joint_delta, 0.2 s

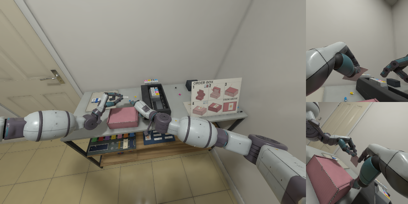R joints 57 37 -75 117 -22 -34 70, 621 119 160, 55 44 -70, 49 51 71, 53, tips 21 7 153, 21 108 155, 9 54 93. L joints 88 63 -118 102 90 55 19, 701 235 201, 58 -76 -29, -61 -17 -78, 0, tips 22 -50 152, 25 -65 154, 9 -56 78. Torso joints 538. Base. Head 0 45. Camera 148 0 699, 71 0 -70, 0 -100 0

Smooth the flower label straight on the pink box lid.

R604494441453651565448499t500500500i501500500m500500500 L481505494515485534510500t504492497i501509497m500500501 B500500500
